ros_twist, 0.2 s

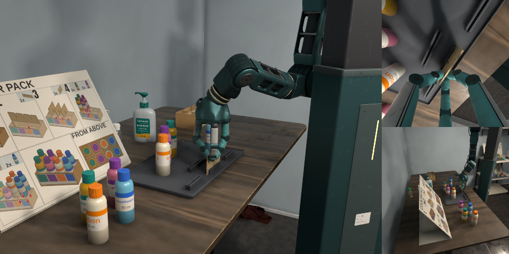R 29 340 58, 0 0 -100, -71 -71 0, 6, tips 0 -13 153, 10 6 153, -9 5 153. Base. Camera -836 677 398, 92 -29 -27, -30 -95 1

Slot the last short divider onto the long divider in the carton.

twist: {linear: {x: 0.000, y: 0.000, z: 0.000}, angular: {x: 0.00, y: 0.00, z: 0.00}}
gripper: {position: 0.003}
thumb: {thumb_x: 0.000, thumb_y: 0.011, thumb_z: -0.003}
index: {index_x: -0.008, index_y: -0.007, index_z: -0.004}
middle: {middle_x: -0.004, middle_y: 0.004, middle_z: -0.002}
cmd_vel: {linear: {x: 0.000, y: 0.000}, angular: {z: 0.00}}
